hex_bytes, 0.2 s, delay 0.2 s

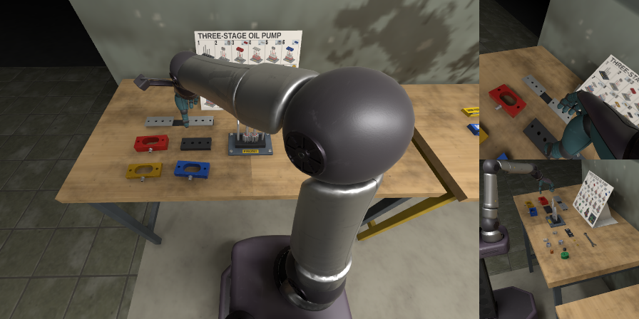R -180 435 484, -12 99 -6, -28 2 96, 70, tips 15 4 124, 20 89 126, 4 89 125, -13 90 121, -28 92 108. Camera 594, 0 82 57, 100 0 0

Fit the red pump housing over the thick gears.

9F585A9247DF7738C3431800800800800800800800800800800800800800800800
